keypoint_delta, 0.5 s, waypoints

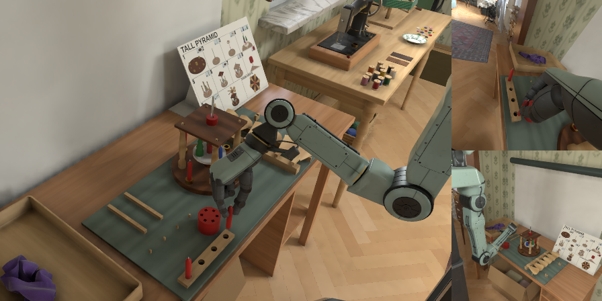R 67 711 658, 5 97 -25, -94 -4 -33, 0, tips 19 43 148, 21 69 150, 8 53 77, -14 51 69. Base. Camera 821, 5 62 78, 100 -8 0

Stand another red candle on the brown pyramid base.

R598456661476500490474500508t503520493i503481493m500501499r500501499 B500500500
